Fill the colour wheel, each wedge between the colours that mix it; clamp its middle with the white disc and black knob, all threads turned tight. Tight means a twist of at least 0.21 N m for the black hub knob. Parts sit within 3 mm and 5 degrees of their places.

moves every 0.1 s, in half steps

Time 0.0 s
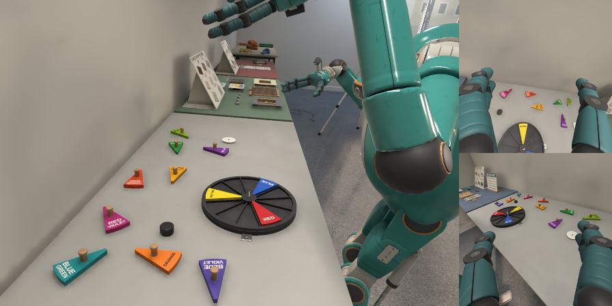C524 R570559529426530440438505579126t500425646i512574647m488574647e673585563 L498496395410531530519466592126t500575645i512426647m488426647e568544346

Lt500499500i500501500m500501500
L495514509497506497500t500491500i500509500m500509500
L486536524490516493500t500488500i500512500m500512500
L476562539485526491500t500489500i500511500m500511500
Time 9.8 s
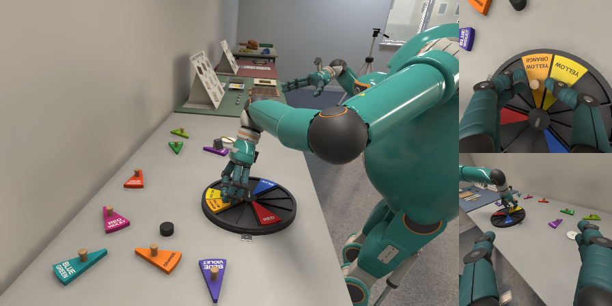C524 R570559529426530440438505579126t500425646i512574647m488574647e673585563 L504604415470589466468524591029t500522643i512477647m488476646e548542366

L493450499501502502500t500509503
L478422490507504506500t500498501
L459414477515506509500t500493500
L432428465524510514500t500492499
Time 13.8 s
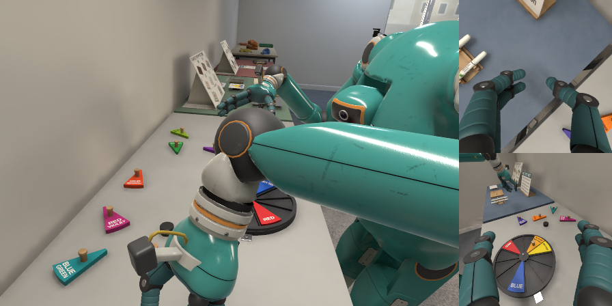C524 R515559446457530415412505546126t500425646i512574647m488574647e596585520 L485579301463588472439500579032t500526645i512476647m488476646e572523280

L459506581496522495500
L449508597495526493500
L444508606495528493500
L443506608493530494500
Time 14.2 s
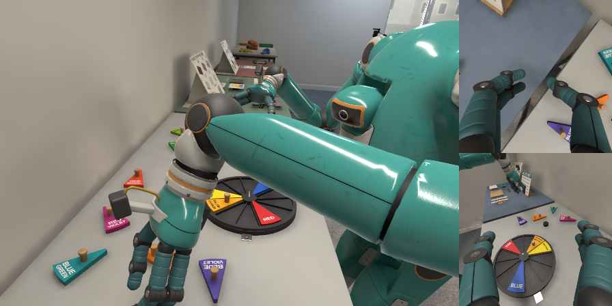C524 R515559446457530415412505546126t500425646i512574647m488574647e596585520 L476581318462589475453504588032t500526645i512476647m488476646e557533290

L444508610494530496500
L444508610494530496500
L444508610493530494500
L444508610492530497500
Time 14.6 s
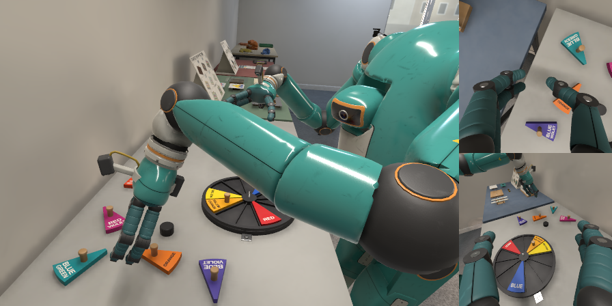C524 R515559446457530415412505546126t500425646i512574647m488574647e596585520 L463582345461590480476511596032t500526645i512476647m488476646e540538306

L444508610492530497500
L444508610492528497500
L444506610493528499500
L445508608493530499500
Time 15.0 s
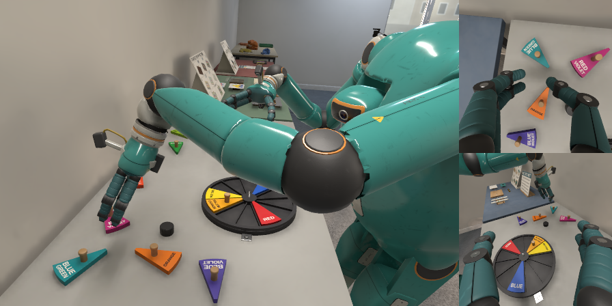C524 R515559446457530415412505546126t500425646i512574647m488574647e596585520 L452584366460590482495517598032t500526645i512476647m488476646e527538327

L443508608493530499500
L445510608493530499500
L449520601494528501500
L454532588494526501500
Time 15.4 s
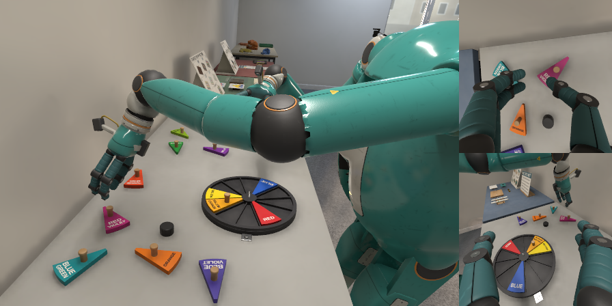C524 R515559446457530415412505546126t500425646i512574647m488574647e596585520 L440586389458590486518523596032t500526645i512476647m488476646e521535352

L473544553496520500500
L491548519496514502500
L497534499
hold
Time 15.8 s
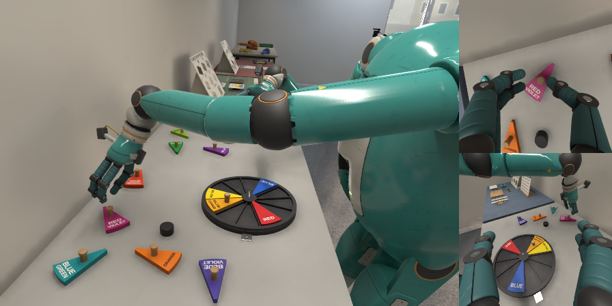C524 R515559446457530415412505546126t500425646i512574647m488574647e596585520 L435595399456589488530527591032t500526645i512476647m488476646e521536363

L500500500
hold
hold
hold
L500502500
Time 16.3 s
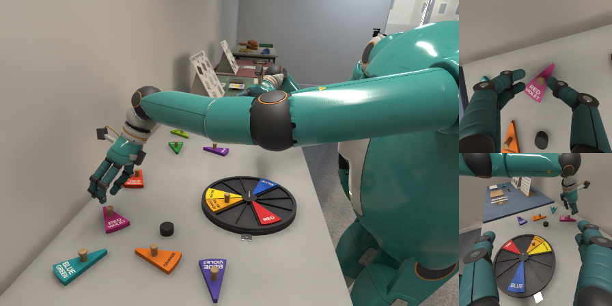C524 R515559446457530415412505546126t500425646i512574647m488574647e596585520 L435595399456589488530527592032t500526645i512476647m488476646e521536363

L500504500
hold
hold
hold
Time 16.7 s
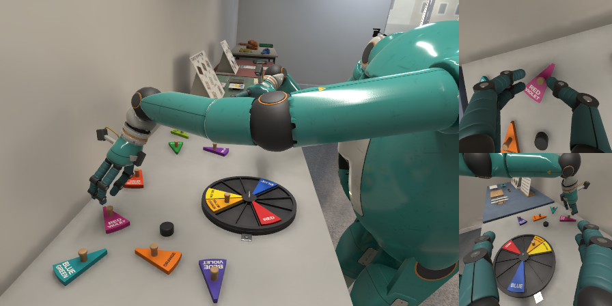C524 R515559446457530415412505546126t500425646i512574647m488574647e596585520 L435596399456589488530527592032t500526645i512476647m488476646e522537363

L499514503t500495500i500505500m500505500
L500528504
L500538504t500495500i500505500
L498536501t500495500i500505500m500505500
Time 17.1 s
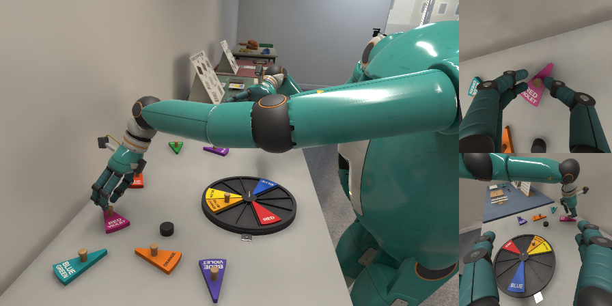C524 R515559446457530415412505546126t500425646i512574647m488574647e596585520 L435602400456589488530527592023t500521645i512481647m488481646e522539365

L500532500t500495500i500505500m500505500
L500524500t500495500i500505500m500505500
L500516500t500495500i500506500m500505500
Lt500495500i500506500m500505500
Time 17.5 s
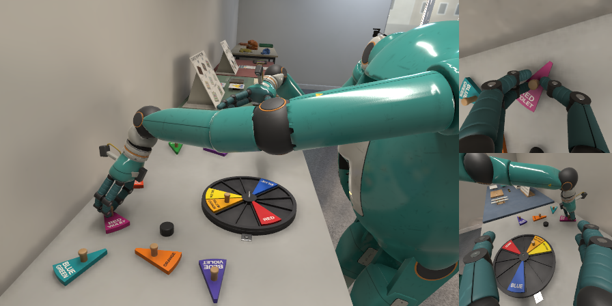C524 R515559446457530415412505546126t500425646i512574647m488574647e596585520 L435606400456589488530527592011t500515645i512487647m488486647e523541368

Lt500499500i500501500m500501500
L500502500502500499500t500498499i500502499m500502499
Lt500496498i500503498m500504498
Lt500494497i500505497m500506497
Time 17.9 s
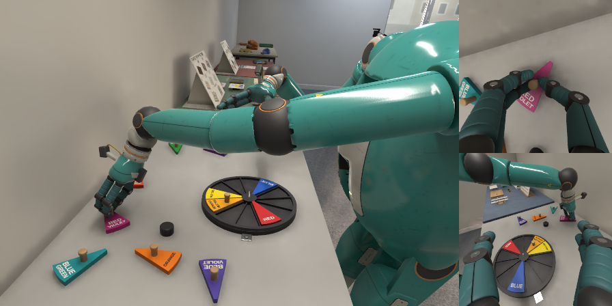C524 R515559446457530415412505546126t500425646i512574647m488574647e596585520 L435607400456589489530526592006t500512644i512490646m488487646e523541368

Li500504498m500505498
Lt500494498i500504499m500506498
Lt500497499i500500501m500504499
Lt500500501i500498501m500503499
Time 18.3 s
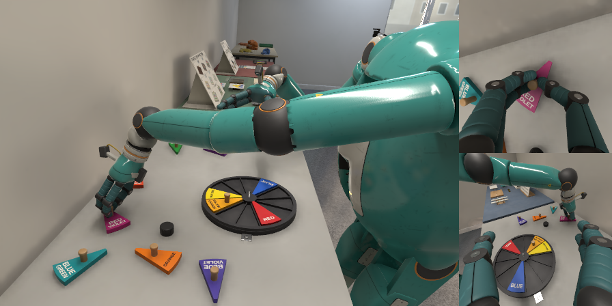C524 R515559446457530415412505546126t500425646i512574647m488574647e596585520 L435607400456589489530526592004t500511644i512493645m488487646e523541368

hold
Lt500499500
Lm500503499
Lt500498499
Li500501500
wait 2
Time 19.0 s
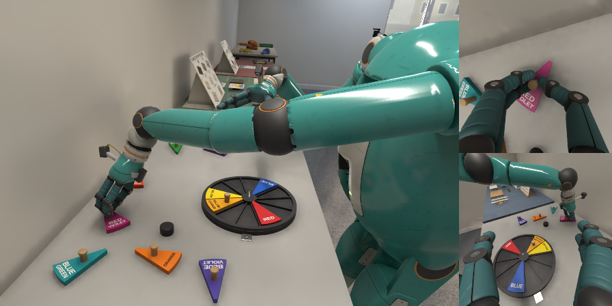C524 R515559446457530415412505546126t500425646i512574647m488574647e596585520 L435607400456589489530526592005t500512645i512491645m488487646e523541368

L500474500
L503444501
L519418503497496499500e490478458
L542414506497494497500e491482449
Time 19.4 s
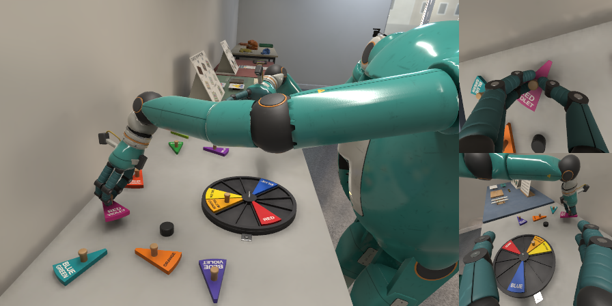C524 R515559446457530415412505546126t500425646i512574647m488574647e596585520 L436596400456589488529527592005t500512645i512492645m488487646e522537362

L574440509498492496500t500498499m500504499e498496437
L602472512498492496500t500496499i500501500m500505499e505512437
L618494514498492496500t500495498e510524448
L623500516497492497500i500502499m500506498e511528460
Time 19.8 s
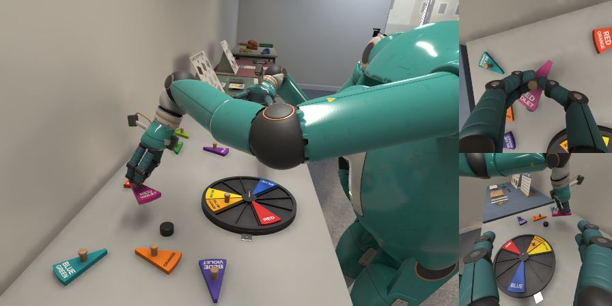C524 R515559446457530415412505546126t500425646i512574647m488574647e596585520 L456588403458590485524527593004t500511645i512493645m488487647e522539349

L625500517497492497500t500495498i500502499m500507498e507512471
L628502518498490496500t500495498i500502499m500508497e502494479
L626500518498490496500t500494498i500502499e495468489
L626502518498492495500e487450501
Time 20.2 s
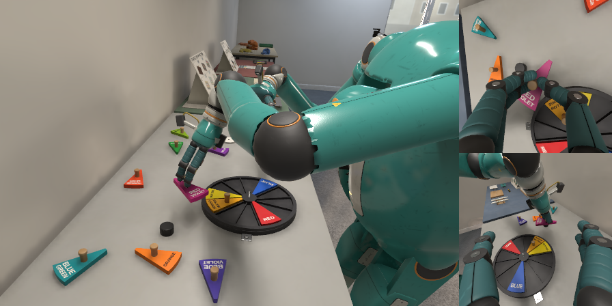C524 R515559446457530415412505546126t500425646i512574647m488574647e596585520 L483587406459590482519528594003t500510644i512494644m488488647e523538344

L627502516498492495500e484440514
L627502516498490495500i500501500m500508497e482434530
L627500516498490495500e485430546
L627502516498490495500e488430562
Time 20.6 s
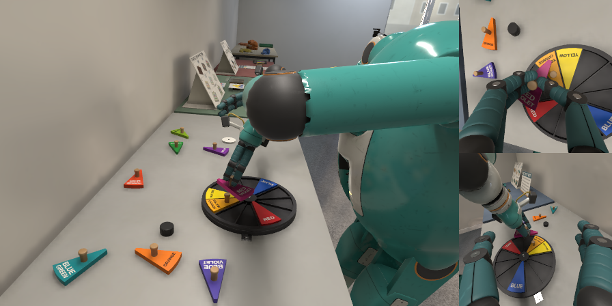C524 R515559446457530415412505546126t500425646i512574647m488574647e596585520 L510587410462590478514529595002t500510644i512495644m488488647e519525349

L618516515498490496500e494440575
L607532514498490496500t500496498e499482572
L572544510498494496500i500499500e503518551
L532548503t500497499i500498501m500506498
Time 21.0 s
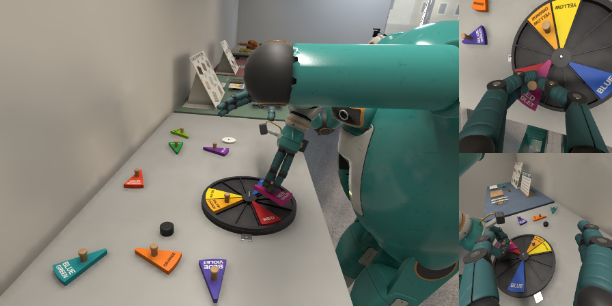C524 R515559446457530415412505546126t500425646i512574647m488574647e596585520 L532593413465590475509529595002t500510644i512495644m488488647e519519363

L506534499t500498499
L501514502t500499500i500497502m500504499
Li500498501
hold
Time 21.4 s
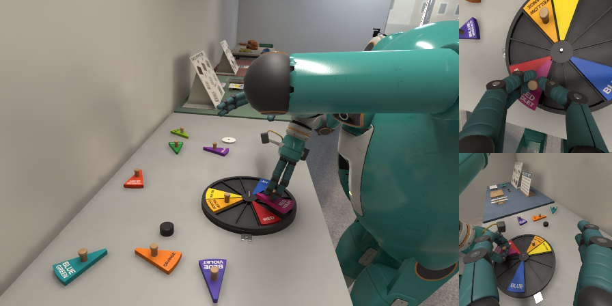C524 R515559446457530415412505546126t500425646i512574647m488574647e596585520 L533598413466591475509529595004t500512645i512493646m488488647e519522364

hold
L499500498
hold
L499498498
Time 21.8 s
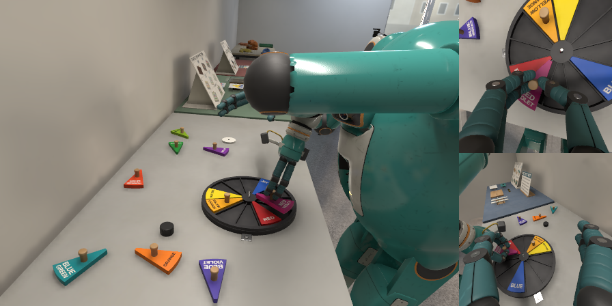C524 R515559446457530415412505546126t500425646i512574647m488574647e596585520 L532598413466591475509529595005t500512645i512492646m488488647e519522364

L500498500
hold
hold
hold
L500508504502500490500
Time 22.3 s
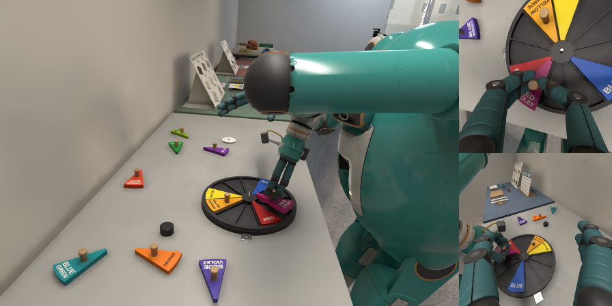C524 R515559446457530415412505546126t500425646i512574647m488574647e596585520 L532597413466591475509529595005t500512645i512492646m488488647e519522364

L501516506504498485500
L500518504503498488500
L499516503
L499514503
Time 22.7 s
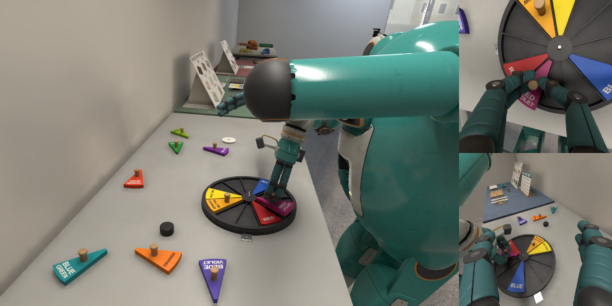C524 R515559446457530415412505546126t500425646i512574647m488574647e596585520 L533601414473594477510527596005t500512645i512492646m488488647e519525362

L499512503501500502500
L496506502502500504500
L496504502502500504500
L500506500506500508500
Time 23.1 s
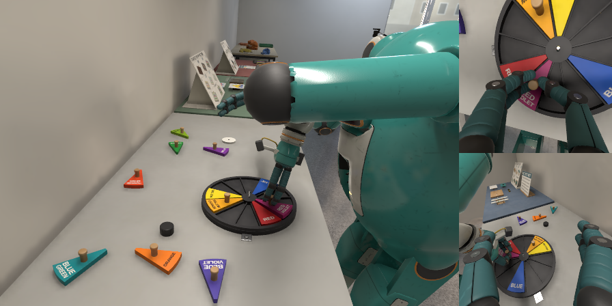C524 R515559446457530415412505546126t500425646i512574647m488574647e596585520 L532603414472593478510526596005t500512645i512492646m488488647e519526362

L504510498509500511500
L501508497506500508500
hold
hold
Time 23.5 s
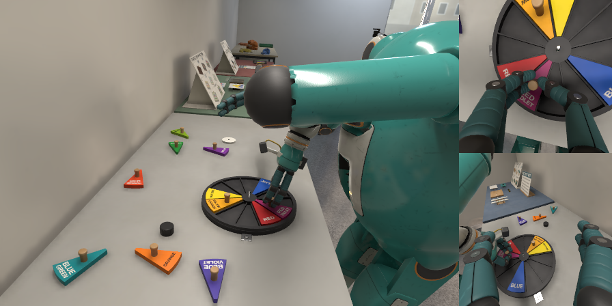C524 R515559446457530415412505546126t500425646i512574647m488574647e596585520 L532604414466592481509523597004t500511645i512492646m488488647e520527362

hold
R497500499501500502500
R495498498502500505500 Lm500505498
R488496497505500511500 Lt500497499i500501500
R481494496509500516500e486490508 Lt500496499m500506498
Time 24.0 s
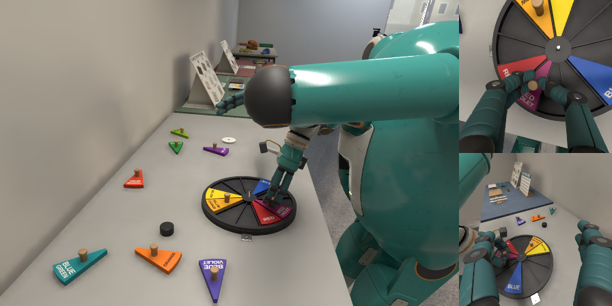C524 R514558446456530415411500546126t500425646i512574647m488574647e595585520 L532604414466592481509523597004t500511645i512492646m488488647e520527362

R476494495512500523500e482484514
R472492495516500530500e480484513
R465490491520498535500e476484511 Lt500498499m500505499
R461484491522498540500e471478513
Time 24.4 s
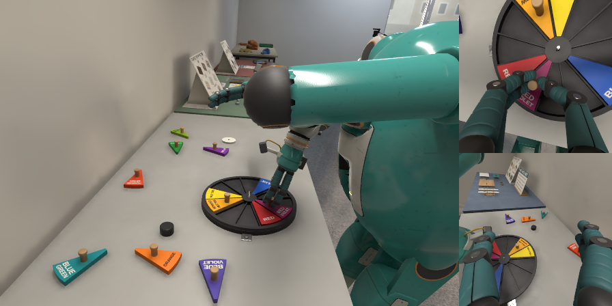C524 R507557444450530419414476544126t500425646i512574647m488574647e590582522 L532604414466592481509523597003t500511645i512493646m488487647e519527362

R458480490527498547500e470474516 Li500499500m500504498
R456480489530498552500e468472516 L500502500t500499499m500504498
R453472488534498557500e464466518 Lt500499500
R453470488539496564500e462462519 Lm500505499
